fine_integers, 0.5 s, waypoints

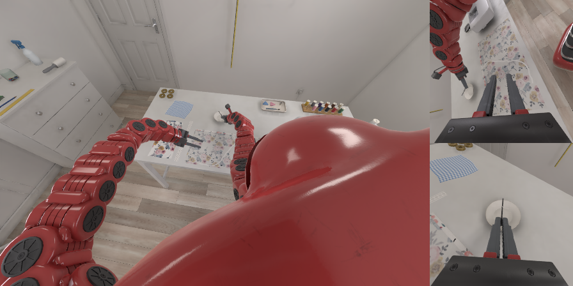R 699 -524 69, 75 -14 -65, -16 -99 4, 4. L 529 -223 195, -26 -65 -72, -46 73 -50, 22. Camera 142 -43 844, 44 -32 -84, -59 -81 0
69902,-52436,6937,27581,-1970,12708,403,52861,-22264,19541,5006,-25349,8868,2196

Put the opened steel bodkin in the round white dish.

71334,-53344,5866,27669,-3609,12040,0,52830,-22249,19552,4914,-25375,8932,2196
